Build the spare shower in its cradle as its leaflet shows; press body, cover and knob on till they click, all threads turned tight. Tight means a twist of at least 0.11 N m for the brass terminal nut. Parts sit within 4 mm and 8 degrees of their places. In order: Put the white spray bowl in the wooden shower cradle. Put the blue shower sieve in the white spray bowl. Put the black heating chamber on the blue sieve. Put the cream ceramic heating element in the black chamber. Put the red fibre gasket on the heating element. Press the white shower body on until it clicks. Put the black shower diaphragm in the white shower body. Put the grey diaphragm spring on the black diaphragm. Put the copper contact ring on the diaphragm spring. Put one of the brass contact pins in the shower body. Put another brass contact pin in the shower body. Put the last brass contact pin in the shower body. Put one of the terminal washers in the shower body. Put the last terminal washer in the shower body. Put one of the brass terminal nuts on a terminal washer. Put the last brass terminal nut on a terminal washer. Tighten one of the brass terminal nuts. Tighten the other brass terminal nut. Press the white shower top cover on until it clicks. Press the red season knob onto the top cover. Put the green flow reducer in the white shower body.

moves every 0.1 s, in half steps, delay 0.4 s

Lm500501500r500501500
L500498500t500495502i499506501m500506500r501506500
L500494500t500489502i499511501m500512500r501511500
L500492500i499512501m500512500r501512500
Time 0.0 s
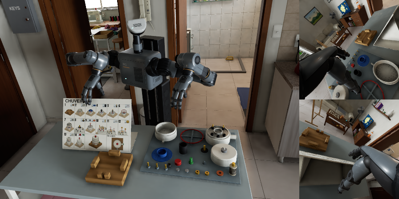C528 R408652546500600501443500418096t517487622i529606624m506607625r482607621e358617628 L527649515500600500558500582096t517513622i529394623m506393625r482393621e581655594

Lt500489500i499512500m500512500r501512500
Lt500490500i499512500m500512500r501512500
Lt500490500i499511500m500512500r501512500
Lt500489500i499511500m500512500r501512500
Lt500490500i499512500m500512500r501512500
Lt500491500i499512500m500512500r501512500
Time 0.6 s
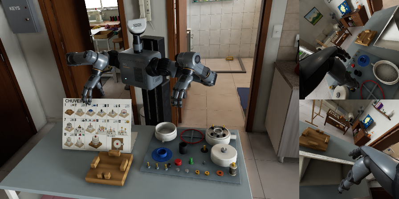C528 R408652546500600501443500418096t517487622i529606624m506607625r482607621e358617628 L527648515500600500558500582077t517501624i528408625m506407625r483407621e581655593

Lt500491500i499506500m500510500r501507500
R500496500 L500496500t500490500i499506500m500505500r500505500
R500488500e500488500 L500488500t500499500i500503500m500501500r500503500e500488500
R500478500e500478500 L499478502t501485496i499512497m500506498e499478502
R499470502e500468500 L499470502t500497500i500501500m500501500e501470503
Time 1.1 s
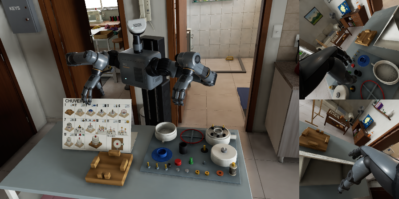C528 R408652546500600501443500418096t517487622i529606624m506607625r482607621e358617628 L527648515500600500558500582042t517485624i526427625m506427625r485427621e581655593

R499462502e500464500 L499462502t500491498i500504499m500502499e500464500
R500454500e500458500 L500454500t499504501i500495501m500498501e501458498
R500446500e502452501 L500446500t499502501e500452494
R500456500e500458500 L500456500e501458498
R500460500e500460500 L500460500e500462500
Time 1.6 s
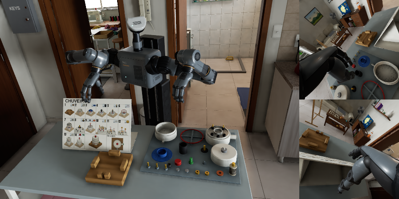C528 R408647546500600501443500418096t517487622i529606624m506607625r482607621e358613628 L527644515500600500558500582019t518471622i525438624m506435624r486432621e581651593

R500460500e500460500 L500460500e500460500
R499460502e500460500 L500462500e500462500
R499460502e500460500 L499462502e500462500
R500460500e500462500 L499460502e500462500
R500462500e500462500 L500462500e500460500
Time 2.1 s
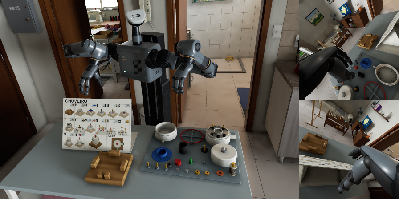C528 R408635546500600501443500418096t517487622i529606624m506607625r482607621e358601628 L527631515500600500558500582025t516474624i525433624m506433625r486432621e581639592

R500464500e500462500 L500464500e499462502
R500460500e500460500 L500460500e500460500
R500460500e500460500 L500458500e500460500
R500458500e500460500 L500458500e500460500
R500460500e500460500 L499460502e499460502
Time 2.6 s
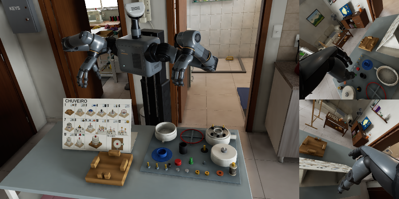C528 R408624546500600501443500418096t517487622i529606624m506607625r482607621e358590628 L527620515500600500558500582024t516474624i525433625m506433625r486432621e581628592

R499460502e500458500 L499460502e501458503
R499460502e500458500 L500460500e500458500
R500458500e500458500 L500458500e500458500
R500458500e500458500 L500458500e500458500
R500456500e500458500 L500456500e500458500
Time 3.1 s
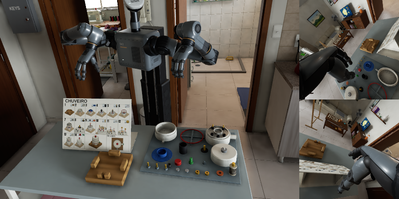C528 R408613546500600500443500418096t517487622i529606623m506607625r482607621e358579628 L527609515500600500558500582024t516474624i525433625m506433625r486432621e581617592

R500458500e500458500 L500458500e500458500
R500460500e500460500 L500460500e499460502
R500458500e500458500 L500460500e499458502
R500460500e500458500 L499460502e500458504
R499470502e497462501 L499468502e500462506
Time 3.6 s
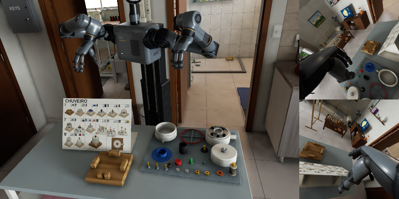C528 R408601546500600501443500418096t517487622i529606624m506607625r482607621e358568628 L527598515500600500558500582024t516474624i525433625m506433625r486432621e581606592

R501478503e499472502 L500478500e498474504
R500486500 L500486500e501484503
Le502496501
hold
hold
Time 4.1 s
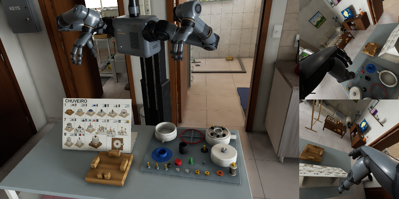C528 R408591547500600501443500418096t517487622i529606624m506607625r482607621e358555628 L527587516500600501558500582024t516474624i525433625m506433625r486432621e581593593

hold
hold
B500500503
B500500514
B500500532
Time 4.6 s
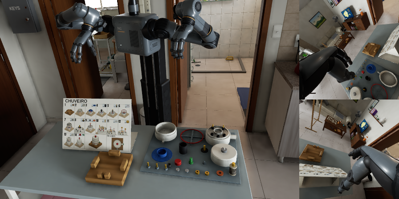C528 R408590546500600501443500418096t517487622i529606623m506607625r482607621e358555628 L527586515500600500558500582025t516474624i525433625m506433625r486432621e581593593

R504500500 L504500500 B500500550
B500500561
L508500501 B500500563
R504498500 L506500502 B500500558
B500500547
B500500532
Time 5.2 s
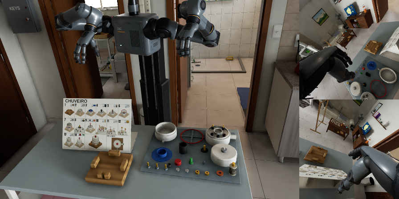C528 R416590541500600500450500414096t517487622i529606623m506607625r482607621e360555619 L537586520500600500551500586024t516474624i525433625m506433625r486432621e585593602

R493500501 L492498499
R491500501 L493498497
L494498498
hold
hold
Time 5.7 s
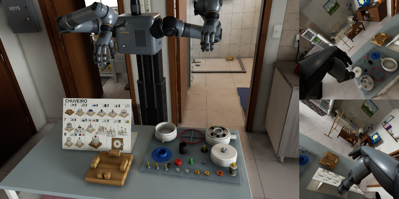C528 R441589532499600500467500405096t517487622i529606624m506607625r482607621e369555597 L564586535499600500533500594025t516474624i525433625m506433625r486432621e593593625

hold
hold
L497502497
L491508490
L486518481500502500500
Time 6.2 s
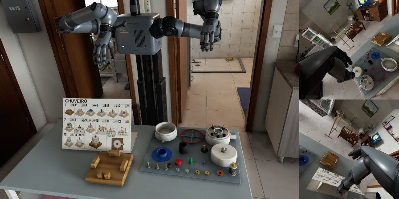C528 R439590532500600500467500405096t517487622i529606623m506607625r482607621e369555597 L562586535500600500533500594025t516474624i525433625m506433625r486432621e593593624

L482528471500504500500
L477538462498506499500
L470548457498506499500
L463560454498506499500
L455570451496508498500e499506480
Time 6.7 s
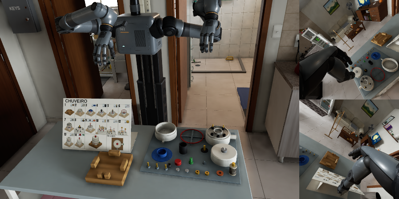C528 R440589532500600500467500405096t517487622i529606624m506607625r482607621e369555597 L561588533500600501534500594025t516474624i525433625m506433625r486432621e593592624

L450580453496512498500e499504476
L445590460496514498500
L442598467496514498500
L440604477496516498500
L437610489497520497500
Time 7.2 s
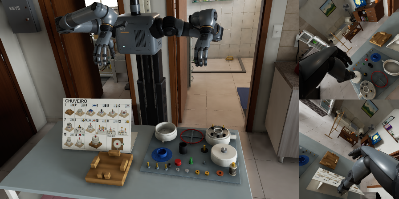C528 R440589532500600500467500405096t517487622i529606623m506607625r482607621e369555597 L553603521501600500539500592025t516474624i525433625m506433625r486432621e594591619

L438612503497522497500e501494483
L441614517496522498500e501490487
L445612529497522501500e500494489
L450606542499524502500e498498488
L455598551499524502500e499496491
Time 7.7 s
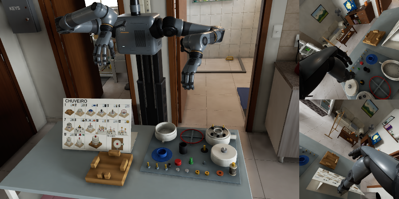C528 R440589532500600500467500405096t517487622i529606623m506607625r482607621e369555597 L537630514504600498553500585025t516474624i525433625m506433625r486432621e593590612

L462588556501522503500e500490489
L469580561503522503500e499494491
L473568560503520503500e500494494
L478556558503516503500e499494493
L484544550505514504500e500492494
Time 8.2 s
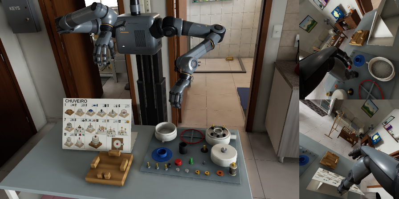C528 R440589532500600500467500405096t517487622i529606623m506607625r482607621e369555597 L523659522504600496569500572025t516474624i525433625m506433625r486432621e593588608

L490532541503510503500e502490496
L494522530503506503500
L497512518502504501500
hold
hold
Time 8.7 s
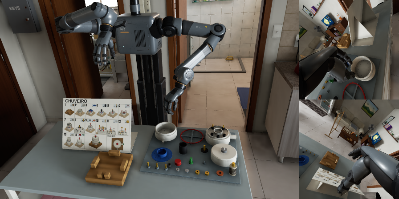C528 R440589532500600500467500405096t517487622i529606624m506607625r482607621e369555597 L517676538501600499581500559025t516474624i525433625m506433625r486432621e593586606

L500502500
L501520503
L503540503
L504556506502500501500
L503562508
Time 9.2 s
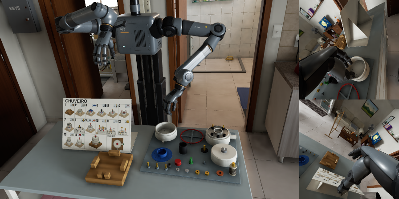C528 R440589532500600500467500405096t517487622i529606624m506607625r482607621e369555597 L516679542501600500583500556025t516474624i525433625m506433625r486432621e593586606

L502550505
L499532502
L500516500
L500510500
hold
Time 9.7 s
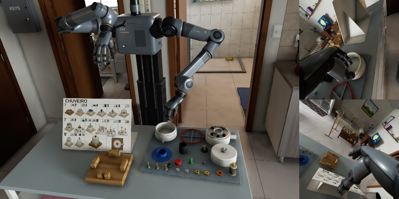C528 R440589532500600500467500405096t517487622i529606624m506607625r482607621e369555597 L517692544500600501583499556025t516474624i525433625m506433625r486432621e592595607

hold
hold
L503512499
L503524497498500499500
L503528497
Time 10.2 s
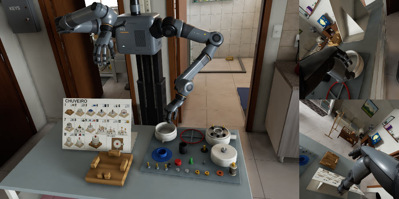C528 R440589532500600500467500405096t517487622i529606623m506607625r482607621e369555597 L517696544500600501583499556025t516474624i525433625m506433625r486432621e590599608

L503528499
L500528500
L499528502
L500526500
L498522499
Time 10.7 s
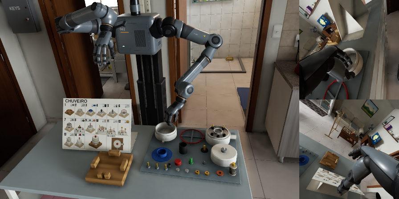C528 R440589532500600500467500405096t517487622i529606624m506607625r482607621e369555597 L518701543501600500583499556025t516474624i525433625m506433625r486432621e589602608

L500514500
hold
hold
Lt500496500i500502500m500503500r500503500
Lt500494500i500504500m500505500r500505500
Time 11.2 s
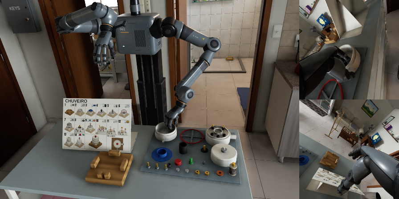C528 R440589532500600500467500405096t517487622i529606623m506607625r482607621e369555597 L517708543501600500583499556025t516474624i525433625m506433625r486432621e587607608

Lt500494500i500505500m500505500r500505500
Lt500494500i500505500m500505500r500505500
Lt500495500i500505500m500505500r500505500
Lt500495500i500505500m500505500r500505500
Lt500494500i500505500m500505500r500506500
Lt500499500i500501500m500505500r501506500
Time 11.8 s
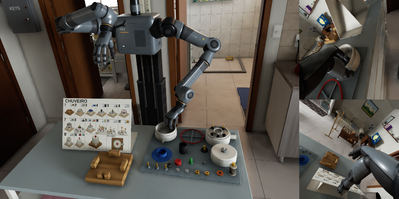C528 R440589532500600500467500405096t517487622i529606623m506607625r482607621e369555597 L517708543501600500583500556014t516468624i525437625m506438625r486437621e587607608

Lm500506499r500500499
Lt502479492i499511496m500504497r500504498
Lt505462481i498521491m500508495r500505498
Lt508452470i498528486m500512493r501507497
Lm500512493
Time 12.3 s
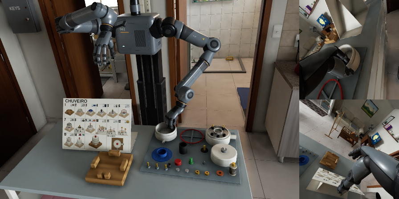C528 R440589532500600500467500405096t517487622i529606624m506607625r482607621e369555597 L517708543501600500583500556006t516465625i525441625m506445625r487444622e587607608

Lr501508497
Li498528485r501507497
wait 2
L500478500
L499454502
L499430502
L500412500
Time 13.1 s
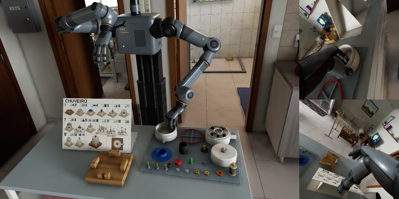C528 R440589532500600500467500405096t517487622i529606624m506607625r482607621e369555597 L518708543500600500583500556001t516462623i524442625m506446624r487444621e587607608

L500400500
L494398498
L475412483
L455432462
L437462442499500502500t509455472r501508496
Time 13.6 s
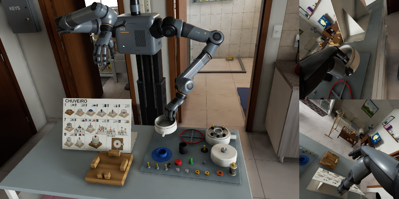C528 R440589532500600500467500405096t517487622i529606623m506607625r482607621e369555597 L518691543501600500583500556001t516461623i524442625m506446624r487444621e591597608

L427492431
L421506429498500504500
L419506430
L419504430497500503500
L419504430
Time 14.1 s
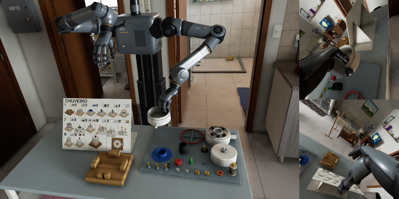C528 R440589532500600500467500405096t517487622i529606623m506607625r482607621e369555597 L507674534500600500582500557001t516461623i524442625m506446624r487444621e592588600

L419504430497500503500
L421506430497498503500
L421506429497498503500
L421506429
L421506429497500503500
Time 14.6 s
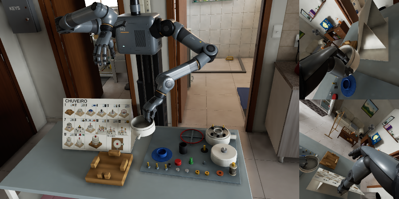C528 R440589532499600500467500405096t517487622i529606623m506607625r482607621e369555597 L484676515498600499583502556001t516461623i524442625m506446624r487444621e577610583

L421506429496498505500
L421506429
L424508432497498503500
L434518440
L448534453497500503500
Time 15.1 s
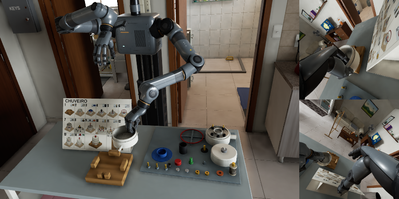C528 R440590532499600500467500405096t517487622i529606623m506607625r482607621e369555597 L462678495496600498582504557001t516461623i524442625m506446624r487444621e554619568

L471546471
L488554487
L500546496
L503532499
L504518500
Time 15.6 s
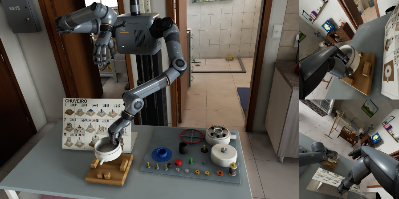C528 R439590532500600500467500405096t517487622i529606623m506607625r482607621e369555597 L444684480495600497582506557001t516461623i524442625m506446624r487444621e529619557

L503510499
L500504500
hold
hold
L501500503
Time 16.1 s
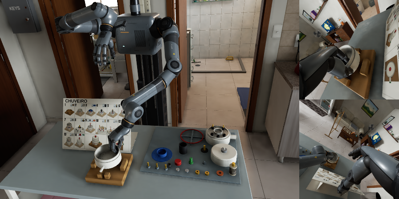C528 R440589532500600500467500405096t517487622i529606623m506607625r482607621e369555597 L443693479494600496582507557001t516461623i524442625m506446624r487444621e522620558

L499504502500498500500t509456472i498529485m500511494
L497508501501498498500
L496510500502498496500
L497510501
L497510501
L500512500
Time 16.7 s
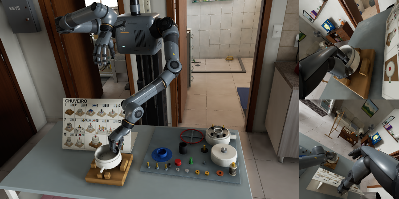C528 R440589532500600500467500405096t517487622i529606623m506607625r482607621e369555597 L443694479494600496581507558001t516461623i524442625m506446624r487444621e521620558

L500510500
L502510501
L500510500
L500510500
L500510500
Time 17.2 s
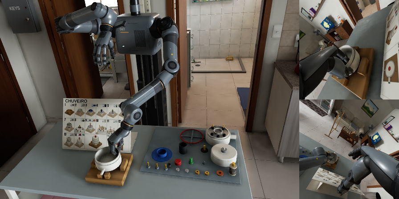C528 R440590532500600500467500405096t517487622i529606623m506607625r482607621e369555597 L442697479496600497581505558001t516461623i524442625m506446624r487444621e518621558

L500510500
L500510500
L500510500
L500508500
L500504500
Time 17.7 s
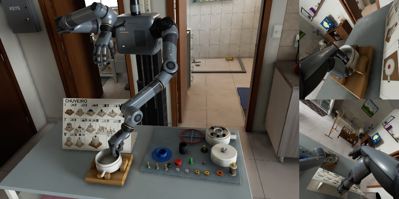C528 R440590532500600500467500405096t517487622i529606623m506607625r482607621e369555597 L443700479496600497581505558001t516461623i524442625m506446624r487444621e516621559

L500498500
hold
L500500500
hold
hold
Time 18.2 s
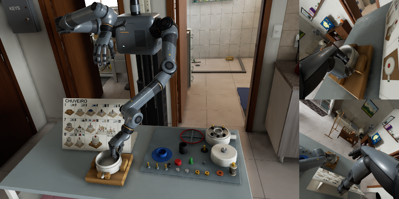C528 R440589532500600500467500405096t517487622i529606623m506607625r482607621e369555597 L442702479496600496581505558001t516461623i524442625m506446624r487444621e514621559

hold
Lt505471487i498519492m500507497r500505498
Lt501495499i500503499m500501500r500501500
Lt500501500i500499500m500499500r500499500
Lt500501500i500499500m500498500r500498500
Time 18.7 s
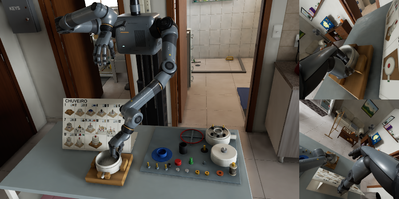C528 R440590532500600500467500405096t517487622i529606623m506607625r482607621e369555597 L443702479496600497581505558001t516461623i524442625m506446624r487444621e514621559

Lt500501499i500498499m500498499r500498500
Lt500501499i500498499m500498499r500497500
Lt500507499i501493499m500493500r499493500
Lt500508500
Lt500505501i500497501m500495501r500497500
Li500501501
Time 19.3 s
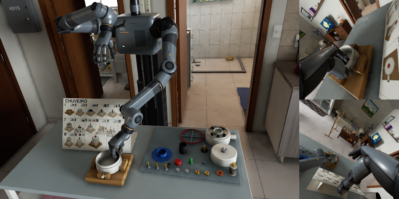C528 R440589532500600500467500405096t517487622i529606623m506607625r482607621e369555597 L442702479496600497581505558006t517464624i525440625m506444624r486442621e515621559

Lt500499500
Li500502500m500499500
hold
hold
L500482500
L500460500
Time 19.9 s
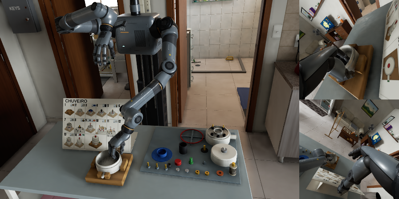C528 R440589532500600500467500405096t517487622i529606623m506607625r482607621e369555597 L442702479496600497581505558018t517470623i525436625m506436625r486436621e515621559

L502444501
L501438503
L501446503
L500458500
L500478500
hold
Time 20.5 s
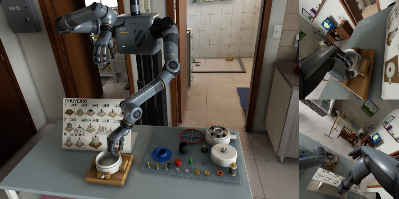C528 R440590532500600500467500405096t517487622i529606623m506607625r482607621e369555597 L442693479496600496581505558018t517470623i525436625m506436624r486436621e519621558

hold
hold
hold
Lt500505501i501494501m500498501r500501500
Lt500517503i502480503m500487503r501511493
Lt500531501i503468501m500472502r501520476
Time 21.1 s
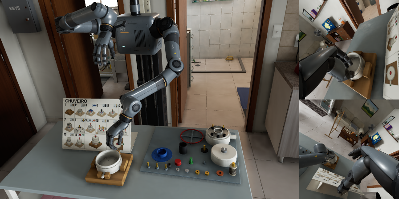C528 R440590532500600500467500405096t517487622i529606624m506607625r482607621e369555597 L442685479496600497581505558018t517470623i525436625m506436624r486436621e524619557

Lt500535498i503469498m500466500r501523457
Lt500526496i502478495m500471497r500513459
hold
Lr500499488
hold
L504500500t500497501i500501500m500503500r500499497
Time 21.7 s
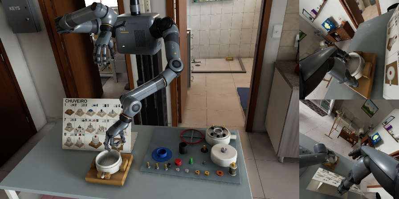C528 R440589532500600500467500405096t517487622i529606623m506607625r482607621e369555597 L442685479496600497581505558085t516504624i528401626m506404627r487460586e524619557

L518502503500496500500t500491502i499506500m500509500
L540506508501492498500t500490501i499510499m500512500
L565510511503490499500t500489500i499508499m500512500
L581512514503488499500t500489500i499508499m500512500
L593514517503486499500t500495500m500505500
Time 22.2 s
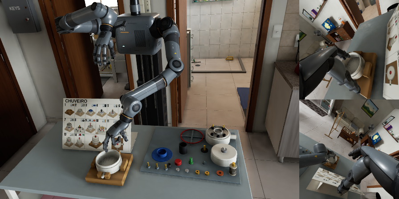C528 R440590532500600500467500405096t517487622i529606623m506607625r482607621e369555597 L443685479496600497581505559096t516511623i528400625m506395624r487460567e524619557

L598514519503484499500t500494500i500504500m500505500
L600514520501484498500t501490500i500504500m500504500r500500499
L598516519502484496500t500498500i500501500m500502500r500499500
L598516519503484497500r500500501
L598516519503484497500t500503500r500500501e559490535
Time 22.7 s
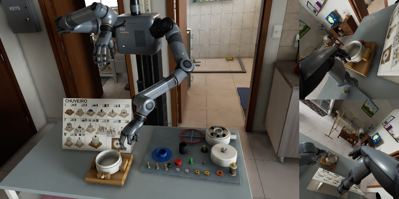C528 R440589532500600500467500405096t517487622i529606623m506607625r482607621e369555597 L463688483498600498574503568067t517496624i527413624m506412624r487460567e539623563

L593522517503484499500t500501500e551490534
L579528513503486499500e537494530
L554536509503490499500
L528544505
L510540502
